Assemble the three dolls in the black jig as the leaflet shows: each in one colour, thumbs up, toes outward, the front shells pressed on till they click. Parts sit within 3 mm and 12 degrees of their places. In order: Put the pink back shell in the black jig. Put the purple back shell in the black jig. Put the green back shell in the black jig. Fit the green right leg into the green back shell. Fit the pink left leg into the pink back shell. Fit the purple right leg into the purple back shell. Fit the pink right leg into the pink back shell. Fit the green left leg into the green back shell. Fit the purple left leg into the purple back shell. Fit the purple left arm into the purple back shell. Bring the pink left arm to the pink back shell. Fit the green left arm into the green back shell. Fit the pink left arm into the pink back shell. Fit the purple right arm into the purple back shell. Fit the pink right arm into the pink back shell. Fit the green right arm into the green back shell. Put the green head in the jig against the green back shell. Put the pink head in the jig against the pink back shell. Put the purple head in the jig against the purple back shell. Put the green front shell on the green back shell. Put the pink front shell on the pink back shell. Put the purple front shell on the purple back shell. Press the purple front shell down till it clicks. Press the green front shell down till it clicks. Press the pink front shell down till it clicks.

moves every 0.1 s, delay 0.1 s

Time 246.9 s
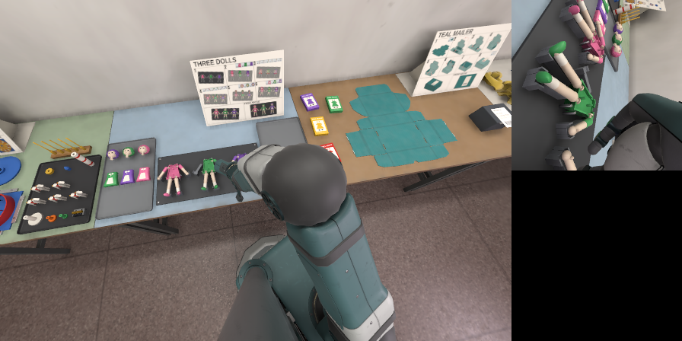C565 R472678337517585550406500533008t515530625i515564626m506544574e517553275 E553566

B561500482
B554500483
B546501486
B537501488
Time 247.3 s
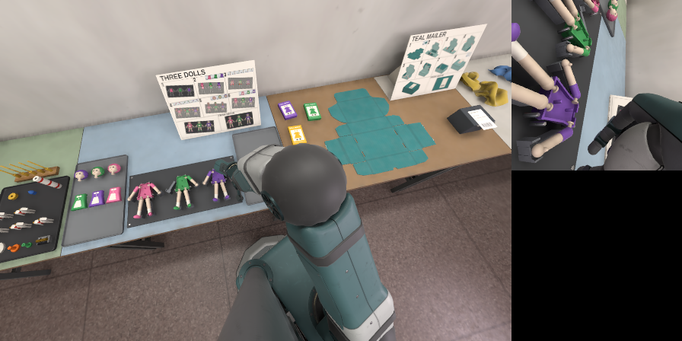C565 R471678337517585550406500533008t515530625i515564626m506544574e515553274 E553566

B528501490
B518501492
hold
hold
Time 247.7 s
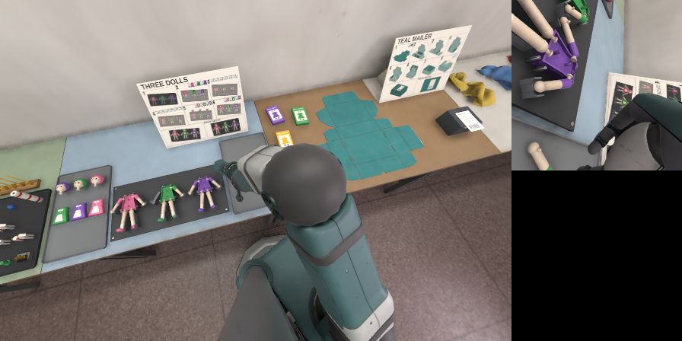C565 R471678337517585550406500533008t515530625i515564626m506544574e513553272 E553566

hold
hold
hold
hold
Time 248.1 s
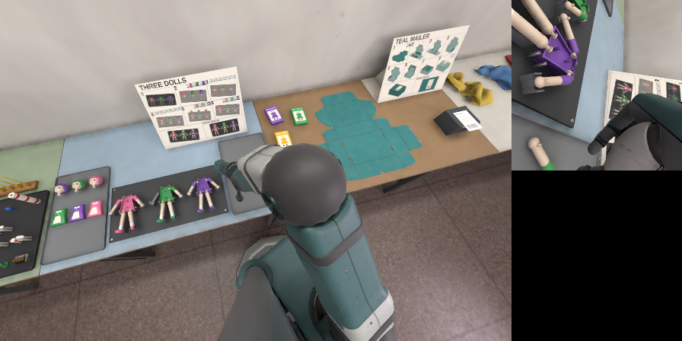C565 R472678337517585550406500533008t515530625i515564626m506544574e514553272 E553566

hold
R500509500t500498500i500502500 B500500500
R500518499499501500500
R500527499
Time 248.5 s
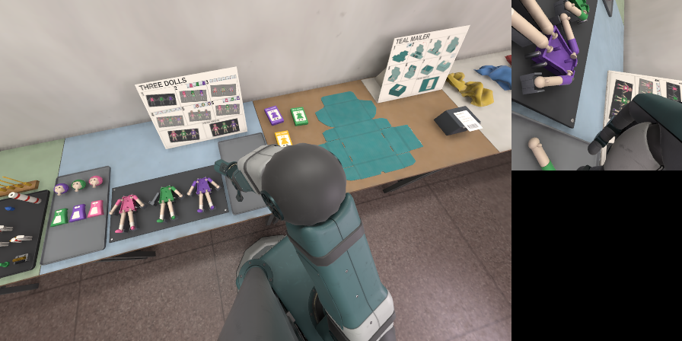C565 R472681338517585550406500533010t515529625i515564626m506544574e512555274 E553566

R500529499499501500500
R500528499
R500523500
R500516500
